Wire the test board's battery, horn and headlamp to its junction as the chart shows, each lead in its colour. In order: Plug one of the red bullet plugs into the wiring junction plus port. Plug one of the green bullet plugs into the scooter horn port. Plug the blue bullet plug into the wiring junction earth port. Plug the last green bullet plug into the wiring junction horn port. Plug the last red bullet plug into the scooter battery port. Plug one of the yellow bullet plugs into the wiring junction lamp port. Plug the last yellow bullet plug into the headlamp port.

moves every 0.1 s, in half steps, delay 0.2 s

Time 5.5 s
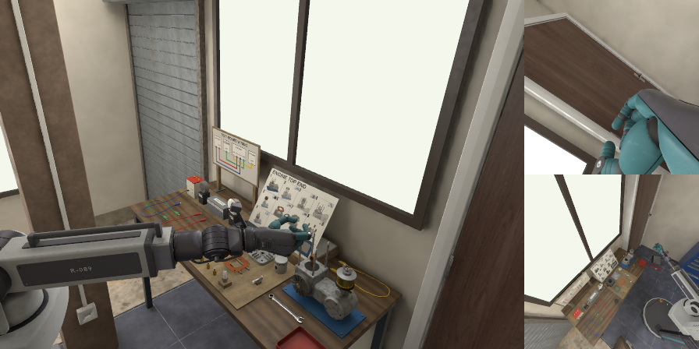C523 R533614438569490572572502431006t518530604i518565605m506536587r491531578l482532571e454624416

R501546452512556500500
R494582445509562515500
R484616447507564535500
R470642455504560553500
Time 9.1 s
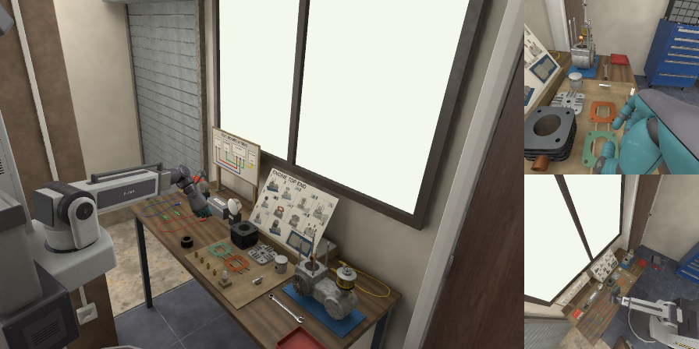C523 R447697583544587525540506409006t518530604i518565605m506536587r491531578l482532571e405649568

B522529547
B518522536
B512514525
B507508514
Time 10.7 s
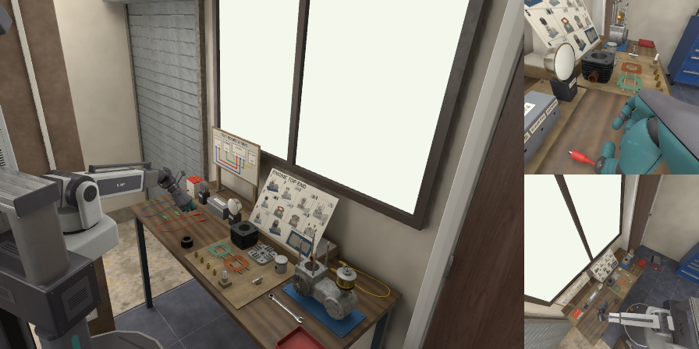C523 R422719625538586533557506418006t518530604i518565605m506536587r491531578l482532571e378667607

hold
R500500500
hold
hold
hold
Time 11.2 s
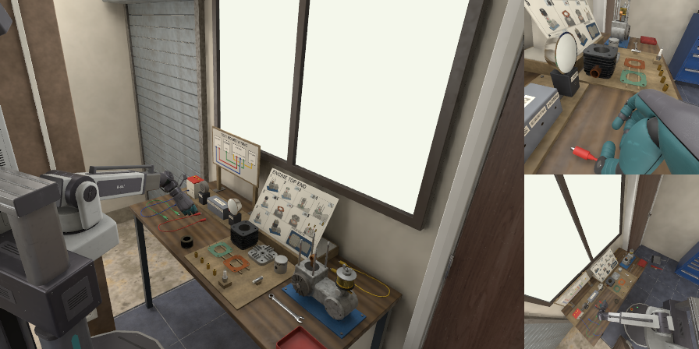C523 R423723626538586533557506418006t518530604i518565605m506536587r491531578l482532571e379672608

hold
R501500502
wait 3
R508512509499500498500
R516526518496500498500
R526540527492500495500
R530548531491502494500
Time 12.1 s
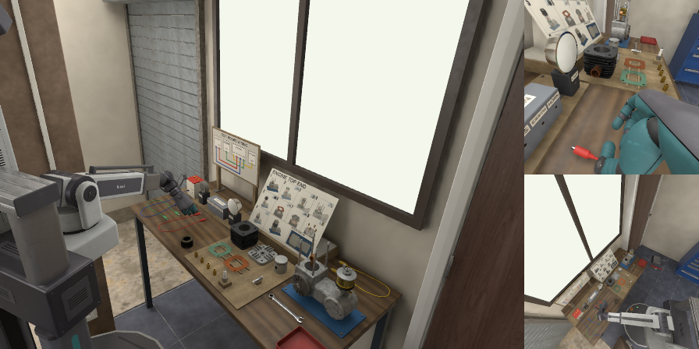C523 R423723627538586533557506418006t518530604i518565605m506536587r491531578l482532571e379672609

R529550532492502495500
R523548526495500496500
R516540514
R508530505
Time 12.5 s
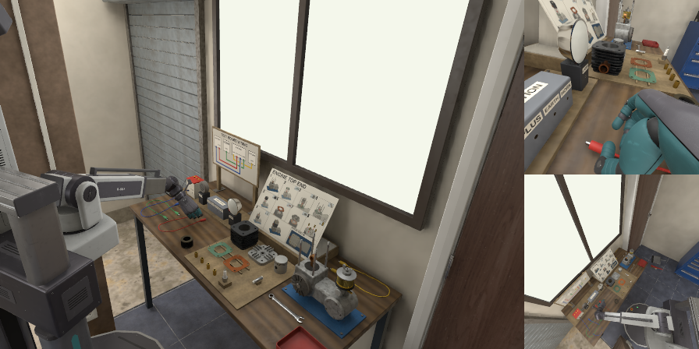C523 R429733633542587527556499417006t518530604i518565605m506536587r491531578l482532571e383683618

R504520502
R503512501
hold
hold
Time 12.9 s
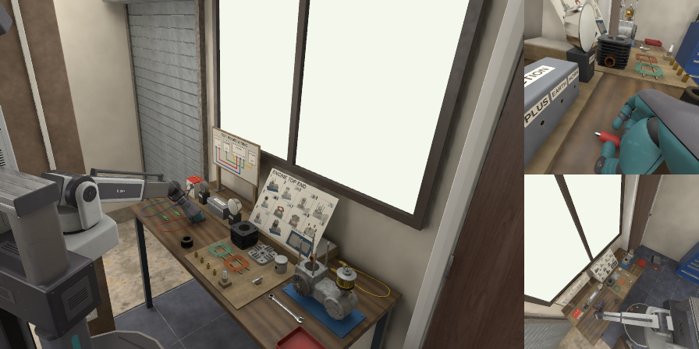C523 R431740635543586527556498417006t518530604i518565605m506536587r491531578l482532571e385689621

hold
R501504502498502501500
R501508502
R501510502
R500510500
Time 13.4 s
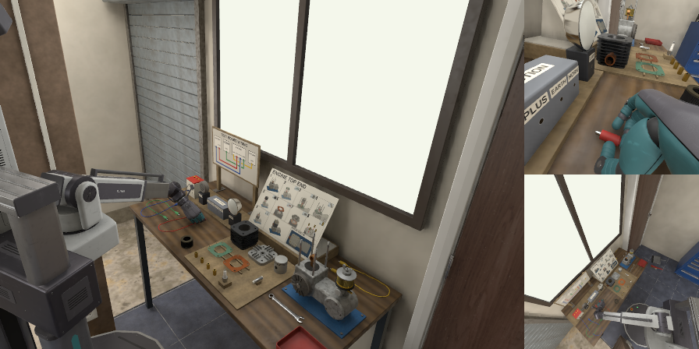C523 R431740635543586527556498417006t518530604i518565605m506536587r491531578l482532571e385690621

hold
hold
hold
hold
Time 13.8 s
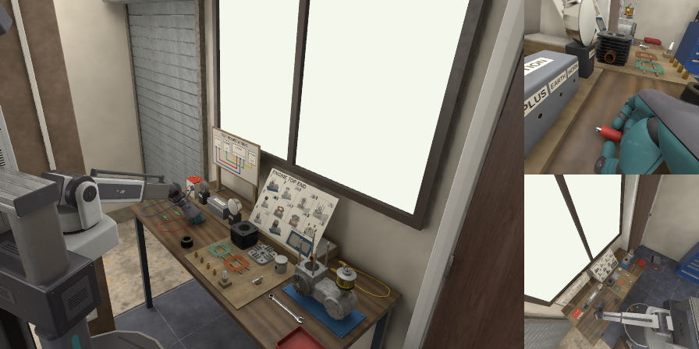C523 R431742635543587526555497417006t518530604i518565605m506536587r491531578l482532571e385691621

R501504502
R501506502
R502506499
R501500502
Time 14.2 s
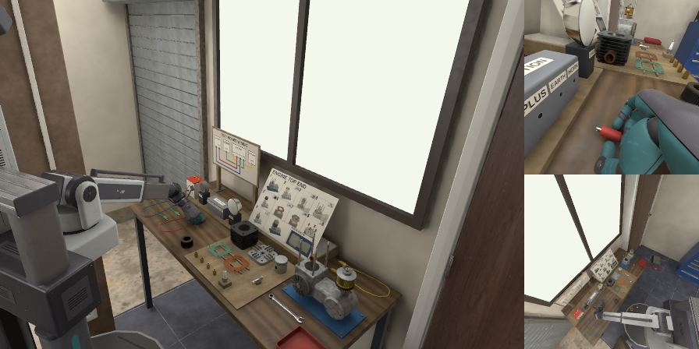C523 R431743635543587526555497417006t518530604i518565605m506536587r491531578l482532571e385691621

R501500502t499500501m500501500
hold
hold
hold
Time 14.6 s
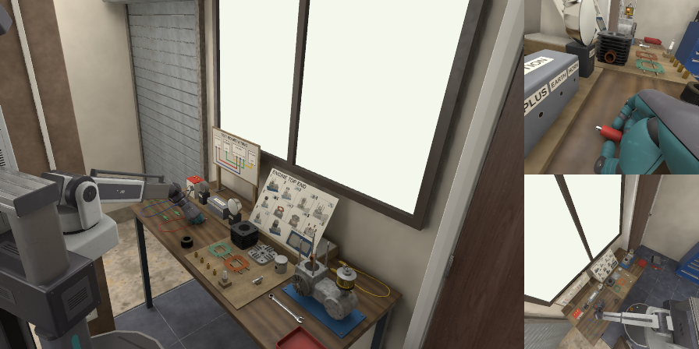C523 R431743635543587526556497417006t518530604i518565605m506536587r491531578l482532571e385692622

hold
R502500499t499503500i500498500
R503500498t499505500i500496500
Rt500505500i501495500
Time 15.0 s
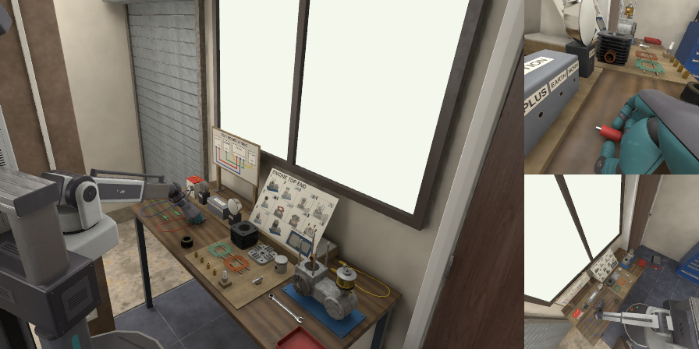C523 R431743635543587526555497417006t518530604i518566605m506537587r491531578l482532571e385691621

Ri500495499
Ri501495499
Rt500497499i500499499
Rt500500498i500497498m500499498r500500498l501500498
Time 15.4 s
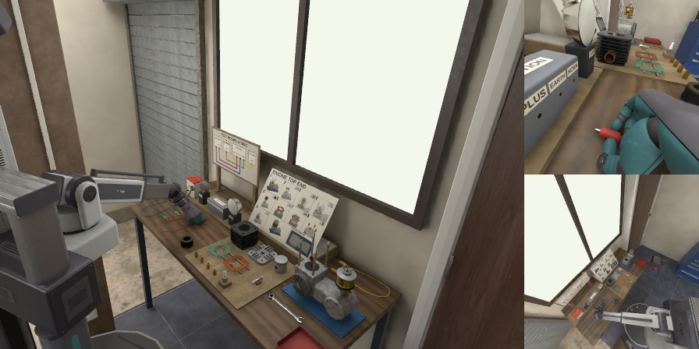C523 R431742635543587526556497417000t518535604i518561605m506537587r491531578l482532571e385691621

Rt501504497i501495497m500498496r500499496l502499496
Ri501494497m500498496r500499496
R502498499t500506498i501494497m500498496r500499496l502499496
R502492499m500498496r500499496l501499496
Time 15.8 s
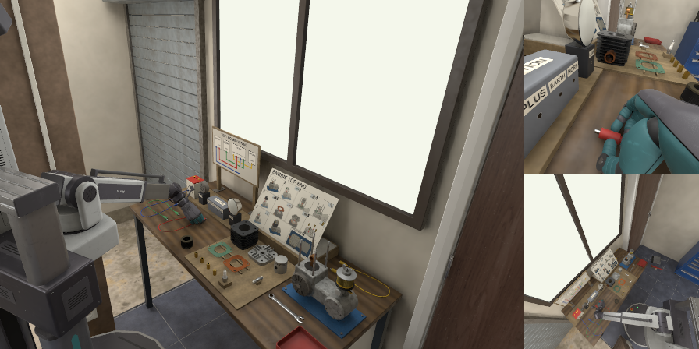C523 R431743635543587526556497417000t518534603i519559604m506536585r492531576l482532569e385691621

R500480500i501494497m500499496r500499496l501499496
R501462502m500499496r500499496l501500496
R501450502m500499496r500499496l501500497
R503464501m500499496r500499496l501500497
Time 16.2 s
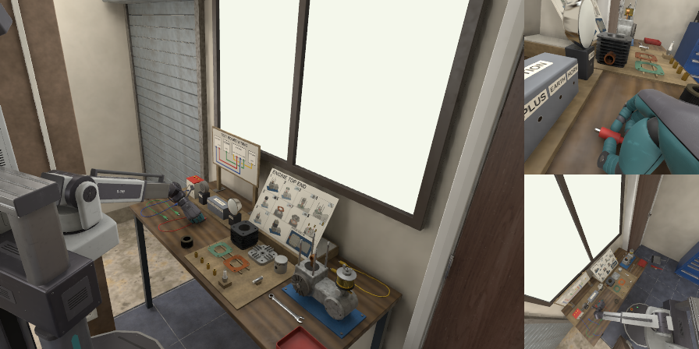C523 R431741634543587526556497417000t518535604i519559604m507534580r492530572l483530563e385690621

Rm500499496r500499496
Rm500499496r500499496l500501498
R501500502m500499496r500500496
R499494503500498500500t501506496i502492496m500500497l500501499
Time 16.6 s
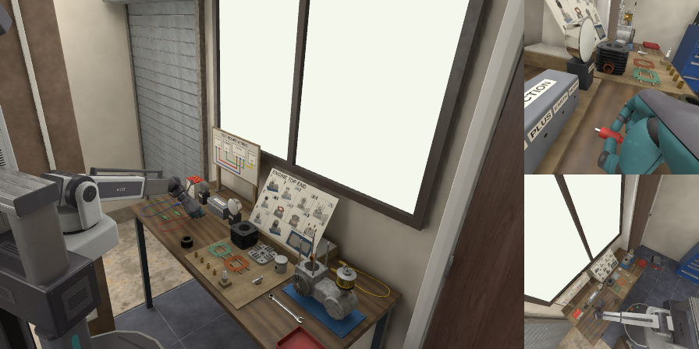C523 R431734634543587526556497417000t518536604i519559604m507533575r492528568l484530559e385684621

R493466519501486502500m500501497
R489444532500474504500t501507496r500501498
R501470539500476504500r500501498
R516510535502488503500
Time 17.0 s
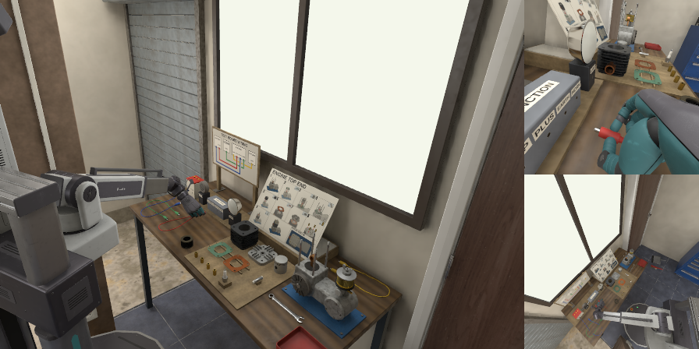C523 R430731636541587528559498419000t518536604i520558604m507532571r492528565l483531557e384681620

R518520522i500492495
R508508509500498500500
hold
hold
